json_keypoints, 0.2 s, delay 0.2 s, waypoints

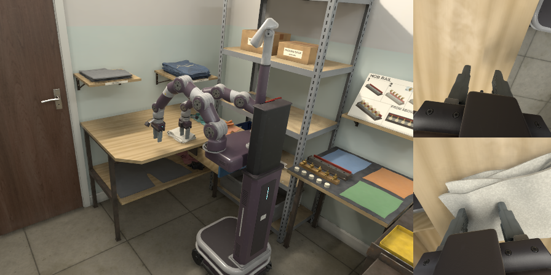R 545 48 831, 3 0 -100, 100 0 3, 56. L 508 288 885, 8 0 -100, -100 0 -8, 41. Base. Camera -1019 1168 1744, 69 -58 -43, -62 -78 6
{"right": {"points": [541.7, 47.9, 950.6, 507.7, 47.6, 829.5, 583.2, 47.4, 831.9]}, "left": {"points": [499.2, 288.6, 1004.7, 478.2, 288.2, 882.7, 538.6, 288.0, 887.3]}, "base": [0.0, 0.0, 0.000]}

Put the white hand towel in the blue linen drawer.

{"right": {"points": [541.7, 48.0, 941.6, 513.2, 47.6, 820.6, 578.1, 47.4, 822.7]}, "left": {"points": [498.6, 288.0, 1005.1, 477.6, 287.6, 883.1, 538.0, 287.4, 887.8]}, "base": [0.1, -0.1, 0.000]}
